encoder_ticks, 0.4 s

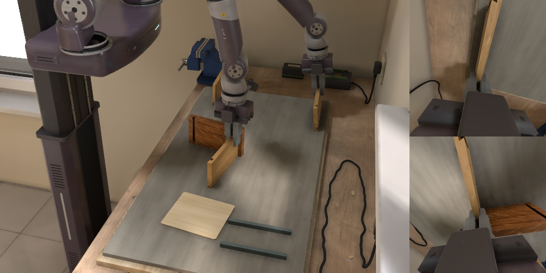R joints -13 49 30 88 0 12 114, 425 -105 97, 0 0 -100, -98 20 0, 11. L joints 7 84 0 50 0 38 -96, 628 258 97, 14 2 -99, -99 -2 -14, 11. Torso joints 935. Base. Camera 670 -1252 846, -23 81 -53, 96 27 -1
1902,2608,2391,3051,2049,2189,3347,11,2127,3001,2045,2616,2048,2484,956,11,935,0,0,2048

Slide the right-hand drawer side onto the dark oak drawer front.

1901,2608,2395,3054,2044,2183,3354,31,2127,3004,2043,2613,2048,2488,957,0,934,0,0,2048
